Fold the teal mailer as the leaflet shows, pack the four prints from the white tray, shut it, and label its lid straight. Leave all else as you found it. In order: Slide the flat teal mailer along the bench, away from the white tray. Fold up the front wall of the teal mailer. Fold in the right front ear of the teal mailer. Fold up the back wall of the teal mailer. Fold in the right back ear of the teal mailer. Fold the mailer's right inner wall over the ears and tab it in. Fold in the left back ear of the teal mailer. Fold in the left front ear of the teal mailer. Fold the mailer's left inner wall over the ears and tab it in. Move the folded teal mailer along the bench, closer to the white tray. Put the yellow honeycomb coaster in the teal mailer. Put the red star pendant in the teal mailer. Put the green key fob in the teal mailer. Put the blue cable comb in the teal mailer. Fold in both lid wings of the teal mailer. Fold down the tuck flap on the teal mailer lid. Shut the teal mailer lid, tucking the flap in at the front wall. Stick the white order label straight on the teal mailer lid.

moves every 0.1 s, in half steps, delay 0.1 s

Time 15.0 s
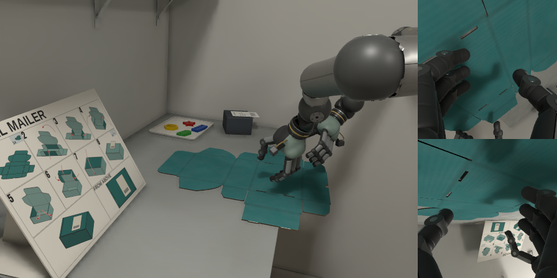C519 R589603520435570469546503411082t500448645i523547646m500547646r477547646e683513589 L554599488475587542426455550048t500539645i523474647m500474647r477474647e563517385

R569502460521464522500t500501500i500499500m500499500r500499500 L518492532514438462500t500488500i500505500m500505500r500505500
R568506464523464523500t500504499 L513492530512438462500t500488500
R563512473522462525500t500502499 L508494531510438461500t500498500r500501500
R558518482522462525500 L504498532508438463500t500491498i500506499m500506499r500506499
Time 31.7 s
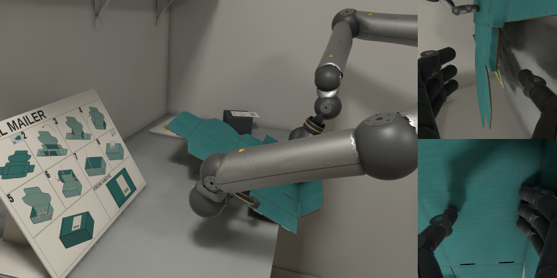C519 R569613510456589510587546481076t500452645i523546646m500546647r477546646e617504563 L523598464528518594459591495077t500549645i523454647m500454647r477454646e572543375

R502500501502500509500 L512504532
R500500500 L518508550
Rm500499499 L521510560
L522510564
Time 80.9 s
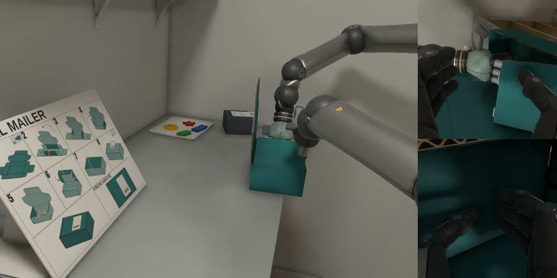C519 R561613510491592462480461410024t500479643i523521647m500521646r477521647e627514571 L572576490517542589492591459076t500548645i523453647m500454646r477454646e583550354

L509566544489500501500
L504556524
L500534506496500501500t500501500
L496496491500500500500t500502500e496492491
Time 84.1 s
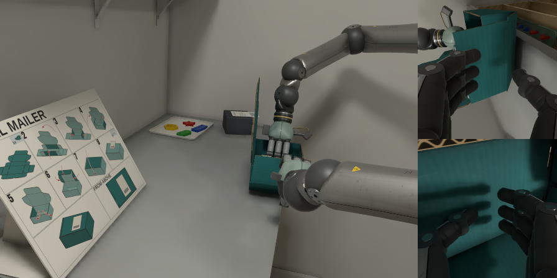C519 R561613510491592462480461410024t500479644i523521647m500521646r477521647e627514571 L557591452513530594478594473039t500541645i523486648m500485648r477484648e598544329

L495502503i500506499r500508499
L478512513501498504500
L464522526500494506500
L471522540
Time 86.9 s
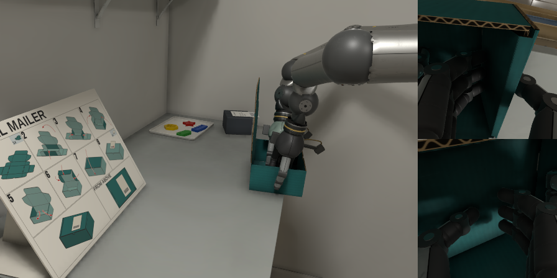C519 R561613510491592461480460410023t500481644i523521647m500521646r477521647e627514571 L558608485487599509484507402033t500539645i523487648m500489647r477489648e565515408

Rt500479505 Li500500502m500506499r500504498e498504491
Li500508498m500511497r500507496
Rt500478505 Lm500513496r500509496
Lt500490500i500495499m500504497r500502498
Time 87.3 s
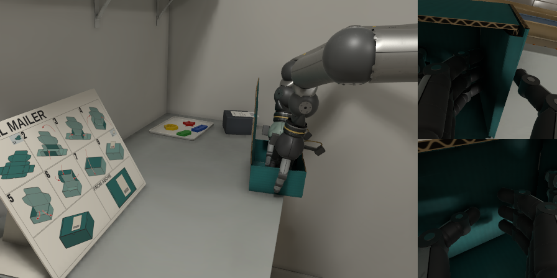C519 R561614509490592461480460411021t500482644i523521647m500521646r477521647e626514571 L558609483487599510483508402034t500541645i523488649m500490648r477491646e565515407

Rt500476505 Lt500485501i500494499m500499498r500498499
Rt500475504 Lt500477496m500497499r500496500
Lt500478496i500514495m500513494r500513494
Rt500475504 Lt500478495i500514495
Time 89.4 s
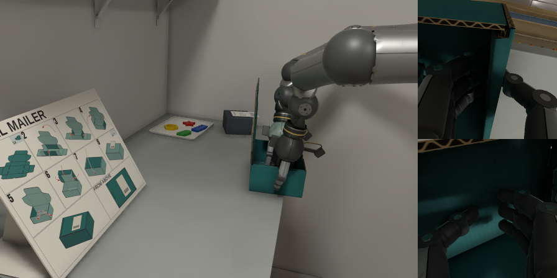C519 R561614509490591461480459411023t500480643i523521647m500521646r477521647e627515571 L557610481487599509484507402005t500517643i523495644m500495644r477495644e564515406

Rt500472505 L502518494
L502518494
L502518494
hold
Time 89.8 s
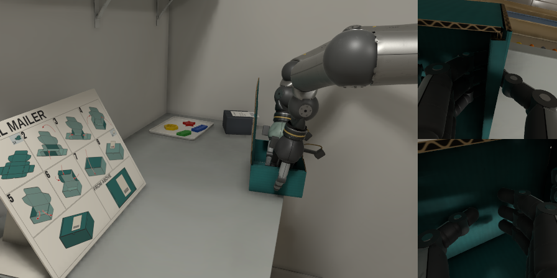C519 R561614509490591461480459411023t500480643i523521647m500521646r477521647e627515571 L557610481487599510483507402004t500516643i523495644m500495644r477495644e564515406

hold
R511498505 L501512496
R513470506 L501506498
R517434505e518464517 L501502498500500500500
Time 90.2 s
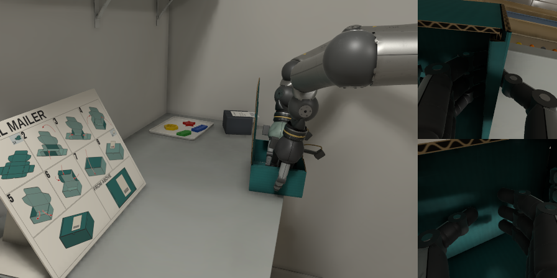C519 R561612509491592461480460411033t500471647i523521647m500521646r477521647e628513572 L557610481487599509483507402004t500516643i523494644m500494644r477495644e564515406

R522400502t500492501e525448523 L500498500
R532386504502496501500t500514498e532442521
R544396514504492501500t500521497e539446523
R563424535510482503500t500519497
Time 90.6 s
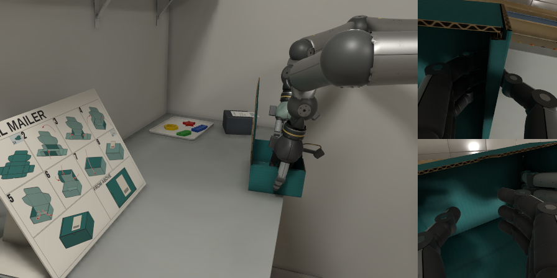C519 R567591511491592462482461410042t500461648i523521647m500521646r477521647e636501578 L557610481487599509483507402005t500517643i523494645m500494644r477494644e564515406

R580456558517472505500t500512497
R589474569520466503500
R589480571522464504500t500503499 L502496499
R583484576524460504500 L502480499
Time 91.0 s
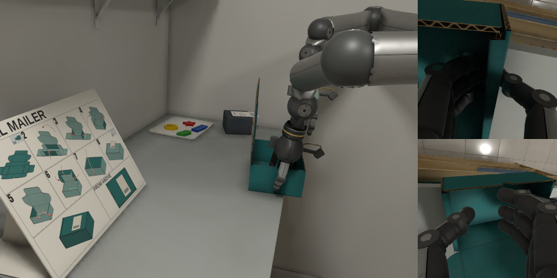C519 R584582524495596471503471404028t500476645i523521647m500521646r477521647e651496584 L557610481487599509483507402005t500516643i523494645m500494645r477494644e564515406

R575486584526456505500e560480514 L497464497
R553494595530452506500e547478509 L477460492
R534502604533448509500e542492507 L456466488499502502500
R525508608535444507500e541502509 L433482486500504500500
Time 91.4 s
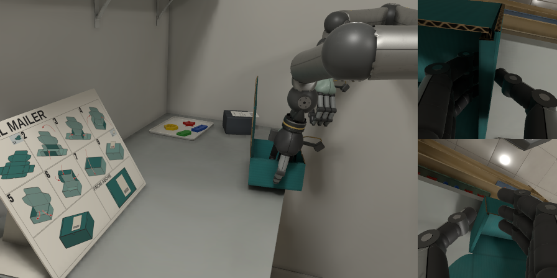C519 R598580545496599490537492407027t500477645i523521647m500521646r477521647e665494587 L554603481487599509483507402005t500516643i523494645m500494645r477494645e564511404

R522508611537444508500 L421494487500504500500
R522506613537444508500 L415498484500504500500
R523506614537442510500 L415498484502504501500
R524506612537442510500 L416498482502504501500
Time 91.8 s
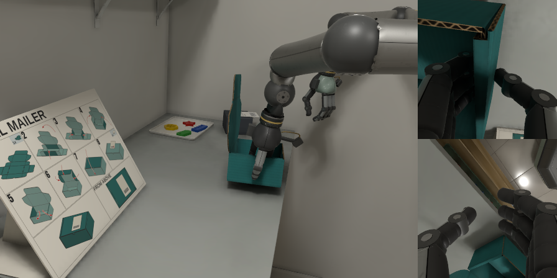C519 R602581570488599512572517432027t500477645i523521647m500521646r477521647e679499589 L536602478487599510480507402005t500516643i523494645m500494645r477493645e563509403

R526506606535448509500 L416498482499504502500
R517504567522468504500 L415498484499504502500
L415500484500504500500
R498498499504498501500 L415502484500504500500
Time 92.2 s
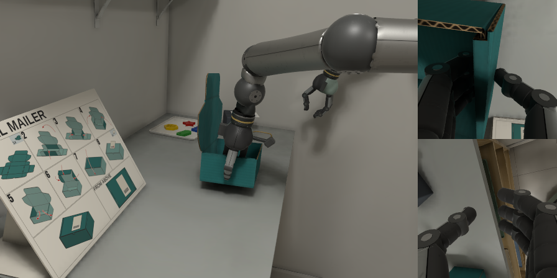C519 R606583589478594525587531462027t500477645i523521647m500521646r477521647e691505589 L517601475488599510477507403005t500516643i523494645m500494645r477493645e565510410

L418504482500504500500e526510579
L440514486501504502500e527524576
L463522492e530540566
L485532494e527542553
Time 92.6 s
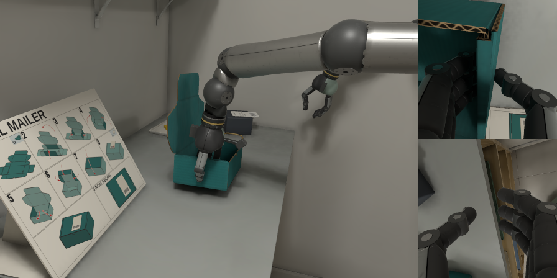C519 R605582589477594526587531462027t500477645i523521647m500521646r477521647e691505589 L501604473488599511473507404005t500516643i523494645m500494645r477493645e570515425

L497530497e522536535
L501520496
hold
hold
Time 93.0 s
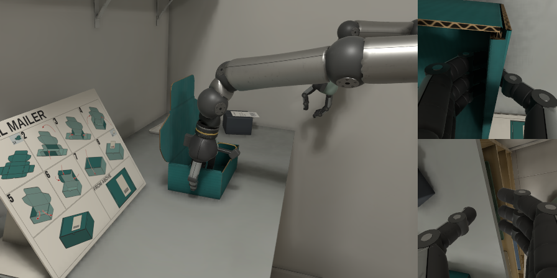C519 R606583589477594526587531462027t500477645i523521647m500521646r477521647e691505589 L499610473488599511473507404005t500516643i523494645m500494645r477494644e573519429

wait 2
R501498498
R499498498
R499498496
hold
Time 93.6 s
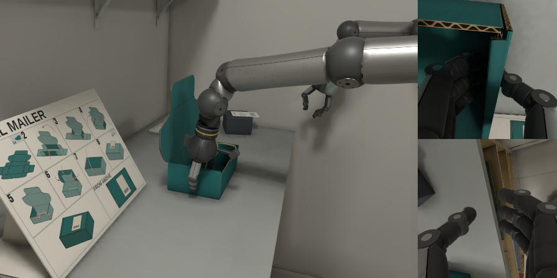C519 R605583589477594526587531462027t500477645i523521647m500521646r477521647e691505589 L499610473488599511473507404005t500516643i523494645m500494645r477494644e573519429

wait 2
Lt500515501i500493500m500493500r500493500
Lt500514500i500494499m500494499r500494499
Lt500513499i500494499m500494499r500494499
Lt500513499i500492500m500492500r500492500
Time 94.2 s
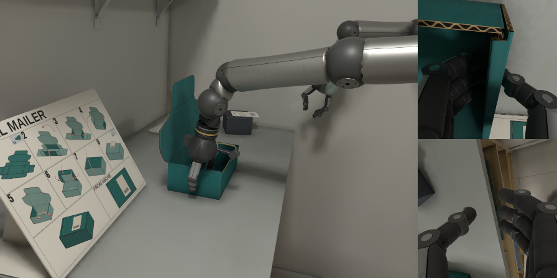C519 R605583589477594526587531462027t500477645i523521647m500521646r477521647e691505589 L500610473488599511473507404018t500525644i523490644m500490644r477490643e573519429

Lt500507501i500489502m500489502r500489502
Lt500503502i500488503m500488503r500488503
hold
hold
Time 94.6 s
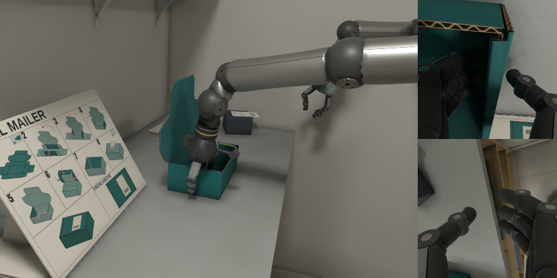C519 R605583589477594526587531462027t500477645i523521647m500521646r477521647e691505589 L500610473488599511473507404037t500533644i523479646m500479646r477479645e573519429

hold
hold
Rt500498500i500502500m500502500r500502500 L507472496
Rt500495500i500506500m500506500r500506500 L511444497
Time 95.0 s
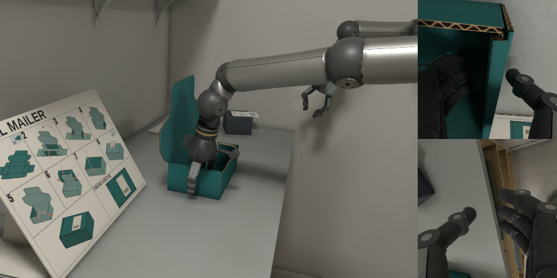C519 R605583589477594526587531462027t500477645i523521647m500521646r477521647e691505589 L500608473487599511473507404039t500533645i523476647m500476647r477476646e572517428

Rt500491500i500509500m500509500r500509500 L512422495
Rt500489500i500511500m500511500r500511500 L517412492
Rt500488500i500512500m500511500r500512500 L523408485
Rt500488500i500512500m500512500r500512500 L531416477
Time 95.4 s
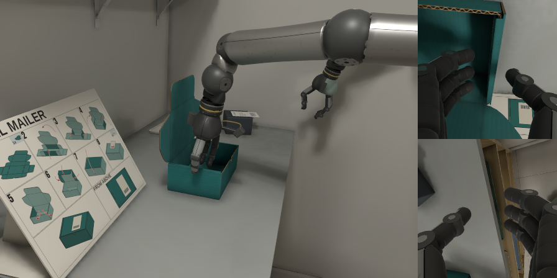C519 R605583589477594526587531462048t500467645i523532647m500532646r477532647e691505589 L502590472487599511473507404039t500533645i523476647m500476647r477476646e567503416

Rt500487500i500512500m500512500r500512500 L550436461
Rt500487500i500512500m500512500r500512500 L568458446
R501496496t500487500i500512500m500512500r500512500 L575462435e492460390
Rt500487500i500512500m500512500r500512500 L580464432e505444398
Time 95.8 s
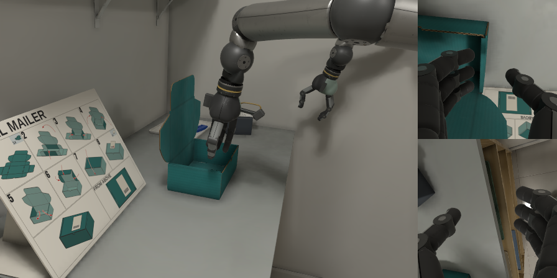C519 R605583589477594526587531462075t500453645i523546647m500546647r477546647e691505589 L515578462486598511473507404039t500533645i523476647m500476647r477476646e563494392

Rt500487500i500512500m500512500r500512500 L582470427499510502500e514440400
Rt500486500i500512500m500512500r500512500 L577478419500520508500e520458396
Rt500487500i500512500m500512500r500512500 L572482409499532512500e526476387
Rt500488500i500512500m500511500r500512500 L565488405498540516500e533490385
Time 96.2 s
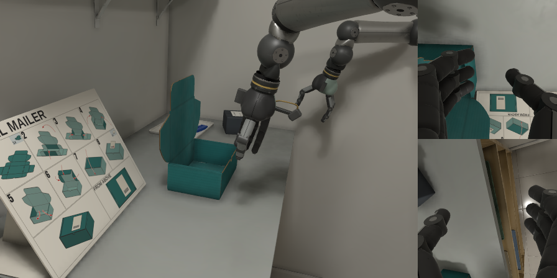C519 R605583589477594526587531462105t500438645i523561647m500561647r477561647e691505589 L531573444481597513460504408039t500533645i523476647m500476647r477476646e567484368

Rt500491500i500510499m500510500r500510499 L561490402497544520500e542498381
Rt500493500 L560490406497544520500e552504381
Rt500495500 L562490407497544520500e564522378
L563488405497546520500
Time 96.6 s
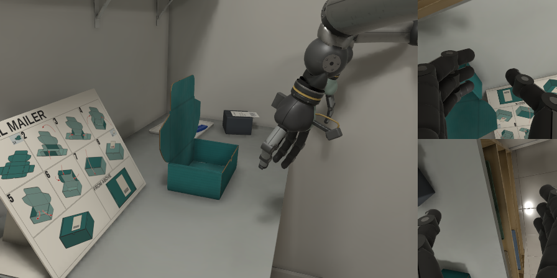C519 R605583589477594526587531462124t500429645i523570647m500571647r477570647e691505589 L544570423471594519432494427039t500533645i523476647m500476647r477476646e580486340

L563488405497544520500
L560490406497542520500
L542494435498530514500
hold
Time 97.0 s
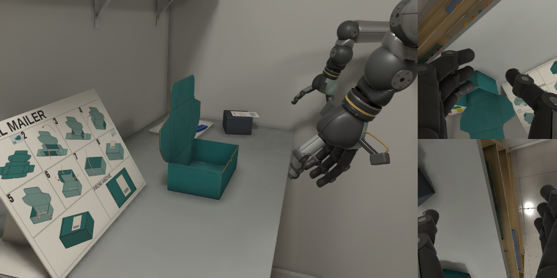C519 R605582588477594526587532462126t500427645i523570646m500571647r477570646e691505589 L556568405464589528415481450039t500533645i523476647m500476647r477476646e602496316

L501500498
hold
hold
hold
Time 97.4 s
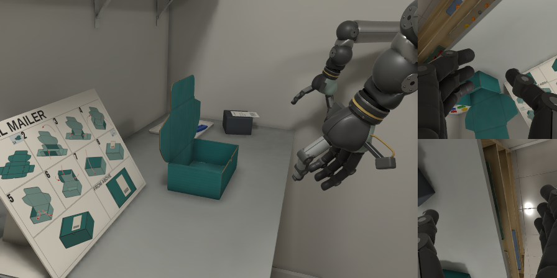C519 R605583589478594526587531462126t500427645i523570646m500571647r477570646e690504589 L555568406465589527415481451039t500533645i523476647m500476647r477476646e602496316

hold
R505496497 L505496495
R504496499
L502498499
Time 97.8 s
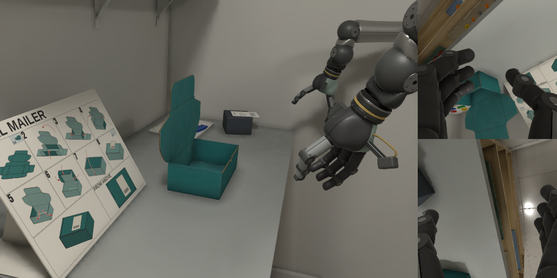C519 R606582588477594526587532462126t500427645i523570646m500571647r477570646e691505589 L556568405464589527415481451039t500533645i523476647m500476647r477476646e603496315

L502498499
hold
hold
B502497504
B505491515
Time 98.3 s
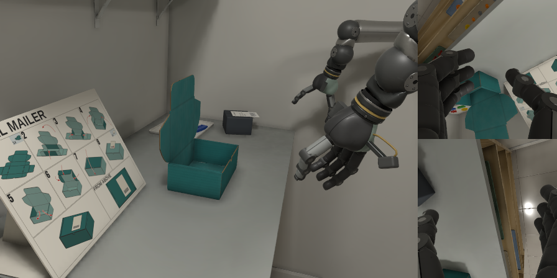C519 R605582588477594526587532463126t500427645i523570646m500571647r477570646e690505589 L556568405464589527415481450039t500533645i523476647m500476647r477476646e603496315

B510482528
B515473541
R500504506 B520467551
B523462560
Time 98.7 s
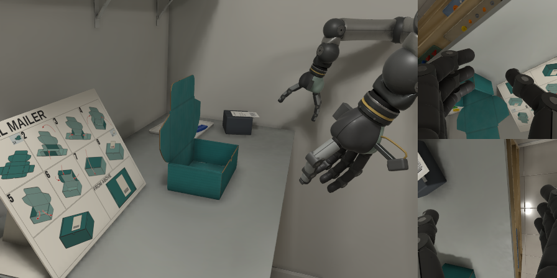C519 R585582590474594523591532473126t500427645i523570646m500571647r477570646e669505601 L558568402461589523422482441039t500533645i523476647m500476647r477476646e614496319

B526457567
B527455571
B529454574
R502498501500500500500 B500500500
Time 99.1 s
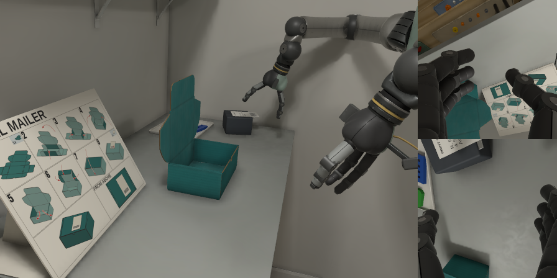C519 R555583590472594519594531488126t500427645i523570646m500571647r477570646e639504613 L559568400459590516432482429039t500533645i523476647m500476647r477476646e630496326

B499501498
R513492499
hold
hold
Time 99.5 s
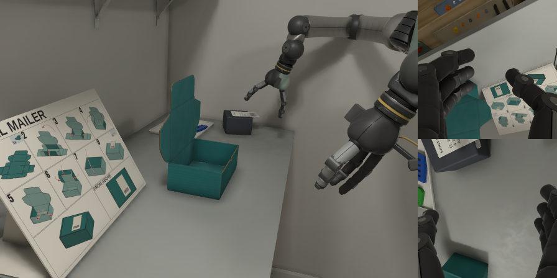C519 R559582590471594519594532487126t500427645i523570646m500571647r477570646e641505613 L561567399458589517432481429039t500533645i523476647m500476647r477476646e630496326

hold
hold
hold
hold
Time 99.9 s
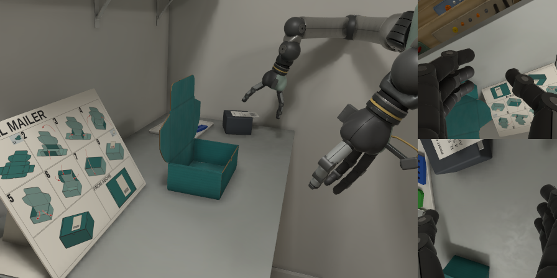C519 R558582590472594519594531487126t500427645i523570646m500571647r477570646e640505613 L560568400458589517432482429039t500533645i523476647m500476647r477476646e630496326

hold
hold
hold
hold
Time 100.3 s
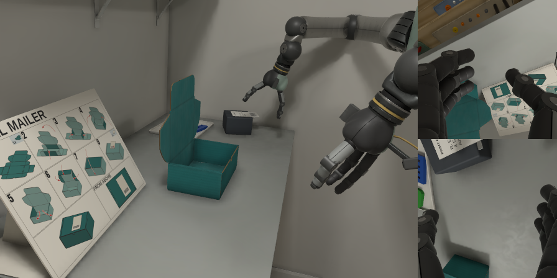C519 R558582590471594519594531487126t500427645i523570646m500571647r477570646e640505613 L560568399458589517432481429039t500533645i523476647m500476647r477476646e630496326

hold
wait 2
B502498505
B506492517
B511485533
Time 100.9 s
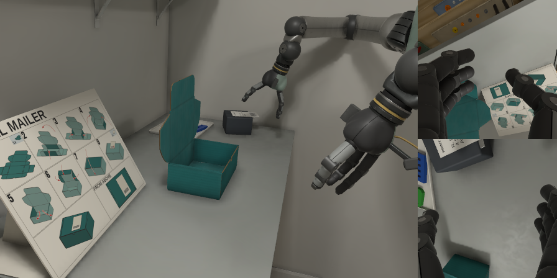C519 R555582588471594519594532489126t500427645i523570646m500571647r477570646e636505614 L561568398458589516434481428039t500533645i523476647m500476647r477476646e632496327

B516479547
B520475557
B523472564
B524471566
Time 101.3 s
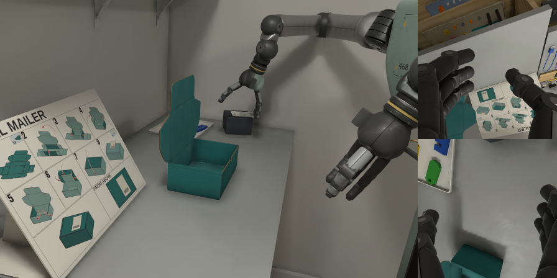C519 R526583578468594513595531505126t500427645i523570646m500571647r477570646e602505616 L565568391456589508447481417039t500533645i523476647m500476647r477476646e647496332

B523472564
B520475558
B516480547
B511486534
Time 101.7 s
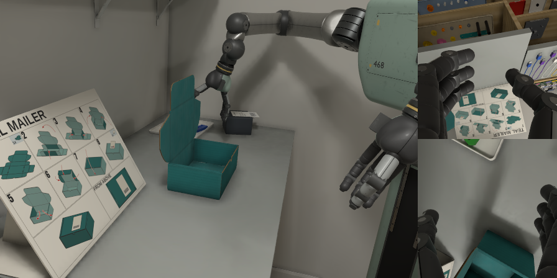C519 R499583561467594507592531522126t500427645i523570646m500571647r477570646e567505612 L570568384455589500462481409039t500533645i523476647m500476647r477476646e662496341

B506493518
hold
hold
hold
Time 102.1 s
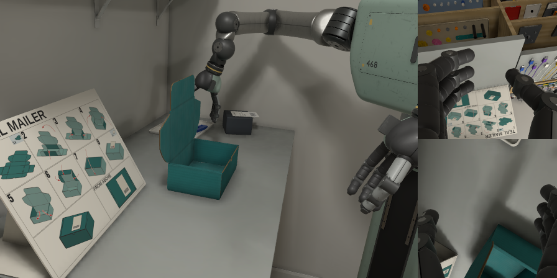C519 R495582557466594506592531525126t500427645i523570646m500571647r477570646e561505611 L572568383455589499465481408039t500533645i523476647m500476647r477476646e665496343

hold
hold
hold
hold
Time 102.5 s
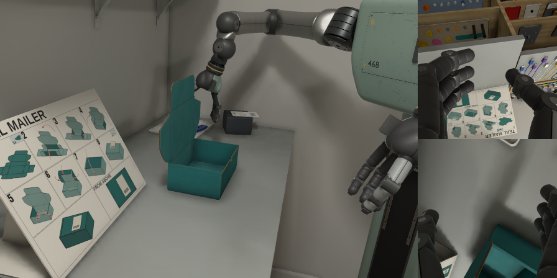C519 R495583557466594506592531525126t500427645i523570646m500571647r477570646e561505611 L572568383455589499465481408039t500533645i523476647m500476647r477476646e665496343

hold
R491502527494526498500t500501500i500498500m500499500r500498500
R477506554489552495500t500504500i500494500m500495500r500494500
R470510565488560493500t500508500i500491500m500492500r500491500
